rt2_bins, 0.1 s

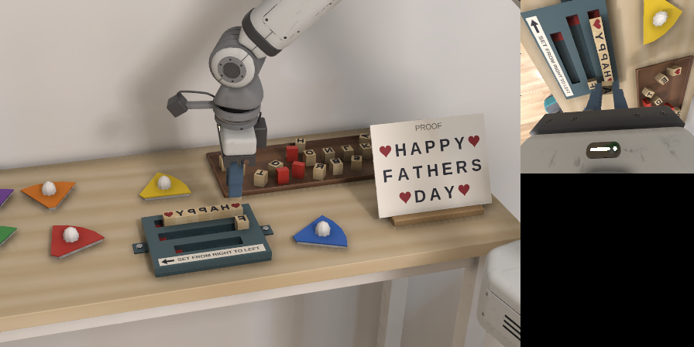R 513 385 77, 12 -3 -99, 93 -34 12, 19. Base. Camera -492 886 743, 76 -41 -50, -47 -88 1

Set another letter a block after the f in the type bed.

0 122 133 125 127 128 134 255 128 128 128
